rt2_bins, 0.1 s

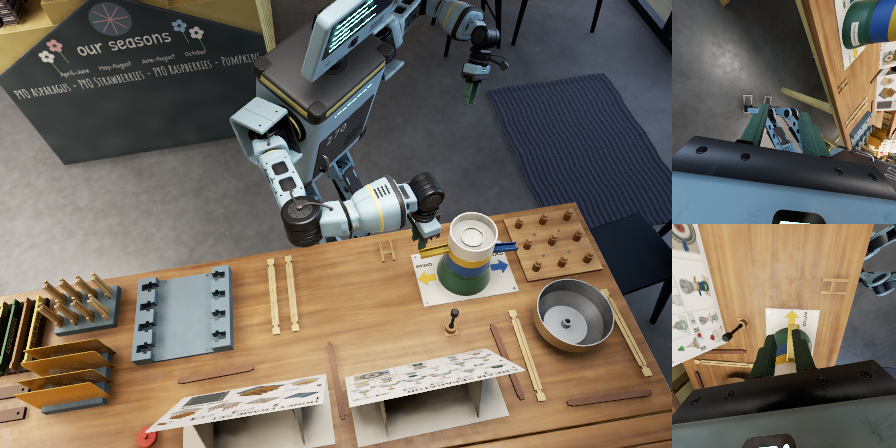R 508 -183 259, 1 -7 -100, -89 45 -4, 23. L 301 406 217, 17 -54 -83, -3 -84 54, 42. Base. Camera 895 -835 1469, -41 38 -83, 76 65 -8

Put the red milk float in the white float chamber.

0 123 111 127 125 128 137 202 128 128 128 128 128 128 157 128 128 128
